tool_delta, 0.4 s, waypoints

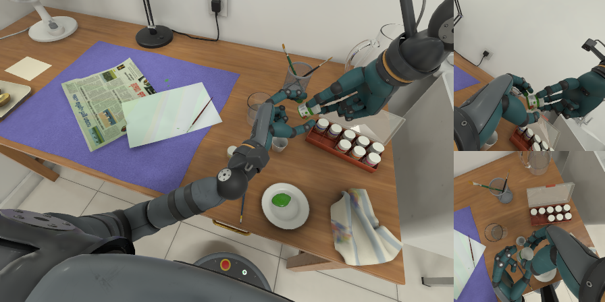R 186 309 303, -70 70 9, 68 63 38, 25, tips 15 26 124, 24 65 126, 6 66 125, -10 43 56, -22 42 51. L 165 328 304, 94 8 32, 28 31 -91, 44, tips 15 -17 124, 23 -76 125, 6 -76 125, -10 -41 66, -21 -39 60. Camera 1280, 0 85 53, 100 0 0

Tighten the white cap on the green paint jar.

R500500500500500500485t502513497i498493498m500495498r500500499l500500500 L500500500500500500499t500500500i500500500m500500500r500500499l500500500
